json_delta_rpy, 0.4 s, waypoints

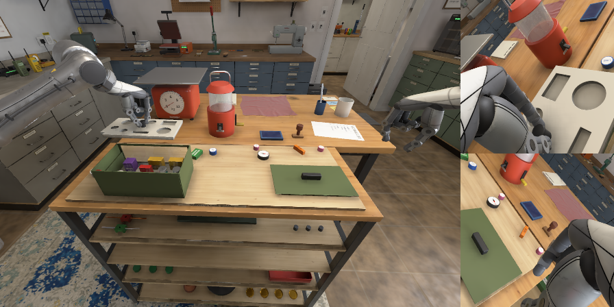R 565 -392 1043, 0 0 -100, 88 48 0, 19, tips 15 26 134, 17 76 136, 7 47 80, -11 43 71. L 716 325 1005, 0 0 -100, -86 50 0, 2, tips 16 -36 134, 17 -62 135, 7 -47 70, -11 -45 61. Base. Head 3 36. Camera 143 3 1302, 81 4 -59, 5 -100 0

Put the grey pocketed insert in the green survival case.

{"right": {"position": {"x": -0.5, "y": 0.2, "z": 0.4}, "grip": 0.19, "thumb": {"thumb_x": 0.3, "thumb_y": -0.1, "thumb_z": 0.0}, "index": {"index_x": -0.1, "index_y": -0.4, "index_z": 0.0}, "middle": {"middle_x": 0.0, "middle_y": 0.2, "middle_z": 0.1}, "ring": {"ring_x": 0.0, "ring_y": 0.0, "ring_z": 0.1}}, "left": {"position": {"x": -90.9, "y": -32.8, "z": 23.7}, "rotation": {"roll": -0.1, "pitch": 0.2, "yaw": 0.0}, "grip": 0.00, "thumb": {"thumb_x": 3.0, "thumb_y": -27.0, "thumb_z": -10.0}, "index": {"index_x": 5.3, "index_y": 26.9, "index_z": -12.8}, "middle": {"middle_x": 0.0, "middle_y": -0.9, "middle_z": -2.1}, "ring": {"ring_x": 0.0, "ring_y": -0.7, "ring_z": -1.2}}}
